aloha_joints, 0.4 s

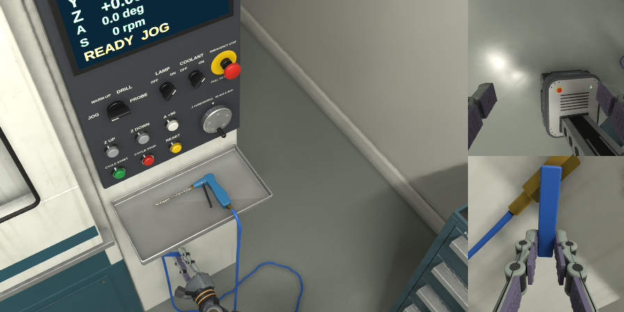R joints -5 26 80 -78 -42 -116, 548 -544 557, 72 -70 -1, -48 -50 73, 17. L joints 29 103 116 119 -93 -150, 396 344 909, 23 -21 -95, 0 -98 22, 106. Torso joints 409. Camera 198 118 2060, 15 -58 -80, -97 -25 0
[0.507, 1.793, 2.032, 2.081, -1.618, -2.618, 1.00, -0.082, 0.455, 1.399, -1.368, -0.727, -2.028, 0.16, 0.409]

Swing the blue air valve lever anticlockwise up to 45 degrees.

[0.508, 1.786, 2.031, 2.076, -1.623, -2.616, 1.00, -0.083, 0.457, 1.395, -1.383, -0.737, -2.042, 0.41, 0.409]
